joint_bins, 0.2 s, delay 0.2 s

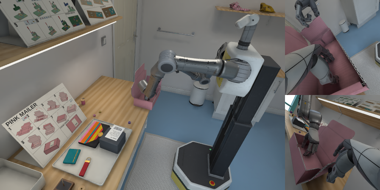R joints 10 26 -19 124 33 -55 -1, 595 -145 131, 37 29 -88, 69 55 47, 28, tips 15 20 122, 16 82 123, 6 47 80, -11 44 71. L joints 93 30 -141 87 43 20 40, 614 45 18, 1 0 -100, 0 100 0, 56, tips 13 -15 134, 24 -86 135, 6 -87 135, -11 -87 131. Torso joints 819. Base. Camera 378 1204 851, 20 -81 -55, -96 -28 7

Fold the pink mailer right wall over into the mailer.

130 116 120 123 114 129 130 66 128 128 129 128 128 128 128 128 128 128 128 128 128 128 128 128 128 128 128 131 128 128 128 128 128 129 128 128 128 128 128 128 128 128 128 128
